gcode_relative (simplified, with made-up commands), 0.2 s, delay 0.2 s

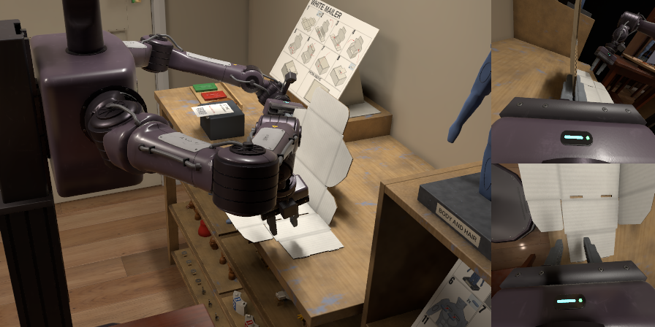R 416 -193 55, 22 25 -94, 97 0 23, 40. L 592 108 133, -6 -100 -7, -96 4 27, 2. Base. Camera -91 -1219 829, 33 82 -48, 93 -37 1

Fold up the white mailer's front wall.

T1 G91 G1 X17.1 Y33.4 Z-1.5 A1.2 B3.3 C-0.1 S39.8
T2 G91 G1 X10.1 Y24.9 Z4.7 A0.1 B3.1 C0.4 S40.2
